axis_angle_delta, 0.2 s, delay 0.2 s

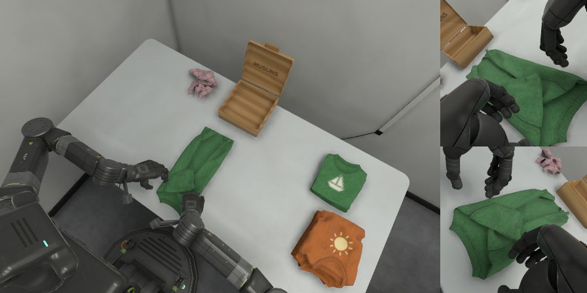R 359 -103 73, -9 5 -99, 86 51 -6, 41, tips 15 21 124, 21 75 125, 4 77 125, -13 77 122, -27 78 109. L 378 51 82, -4 -11 -99, -89 46 -1, 39, tips 15 -20 124, 21 -74 125, 4 -74 125, -13 -75 122, -27 -76 109. Base. Camera 264 -312 1072, 34 22 -91, 53 -85 -1

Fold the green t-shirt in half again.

right position: 0.3 2.9 -0.5; rotation: 0.33 -0.15 -0.93 11.7; gripper: 4.0; thumb: 0.0 -0.1 0.0; index: 0.0 -0.2 0.0; middle: 0.0 -0.2 0.0; ring: 0.0 -0.2 0.0; little: 0.0 -0.1 0.0
left position: -0.3 -0.4 -1.5; rotation: -0.11 0.14 0.98 7.3; gripper: 4.0; thumb: 0.0 0.0 0.0; index: 0.0 0.0 0.0; middle: 0.0 0.0 0.0; ring: 0.0 0.0 0.0; little: 0.0 0.0 0.0
base: 0.0 0.0 0.0
